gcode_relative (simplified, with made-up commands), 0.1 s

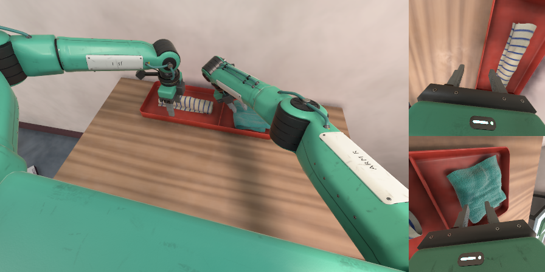R 705 11 62, 2 -55 -84, 1 -84 55, 38. L 589 249 132, 0 0 -100, 100 1 0, 60. Base. Head 14 55. Camera 126 20 673, 55 14 -83, 24 -97 0

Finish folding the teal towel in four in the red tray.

T1 G91 G1 X-0.7 Y0.1 Z6.2 A1.5 B0.1 C0.0 S37.7
